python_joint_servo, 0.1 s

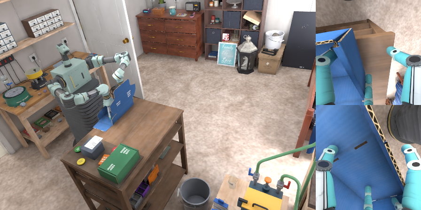R joints 94 23 -98 99 -121 99 104, 502 -73 852, 5 0 -100, -52 85 -3, 142, tips 0 -81 147, 74 43 145, -71 40 146. L joints 97 28 -99 101 -124 101 155, 522 124 872, 13 5 -99, -39 92 0, 97, tips 0 54 147, 51 -33 147, -47 -26 147. Torso joints 278. Base. Camera 1804 -1105 2053, -49 63 -60, 84 53 -13
right.servo_j([1.634, 0.400, -1.705, 1.723, -2.120, 1.736, 1.814])
right.gripper.move(0.142)
right.move_thumb(0.000, -0.081, 0.147)
right.move_index(0.074, 0.043, 0.145)
right.move_middle(-0.071, 0.040, 0.146)
left.servo_j([1.692, 0.496, -1.732, 1.761, -2.170, 1.758, 2.700])
left.gripper.move(0.097)
left.move_thumb(0.000, 0.054, 0.147)
left.move_index(0.051, -0.033, 0.147)
left.move_middle(-0.047, -0.026, 0.147)
torso.move(0.278)
base.move(0.000, 0.000, 0.000)

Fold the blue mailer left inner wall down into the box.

right.servo_j([1.612, 0.403, -1.705, 1.708, -2.113, 1.721, 1.802])
right.gripper.move(0.135)
right.move_thumb(0.000, -0.075, 0.149)
right.move_index(0.073, 0.042, 0.146)
left.servo_j([1.716, 0.504, -1.748, 1.768, -2.170, 1.749, 2.615])
left.gripper.move(0.082)
left.move_index(0.046, -0.024, 0.147)
left.move_middle(-0.047, -0.027, 0.147)
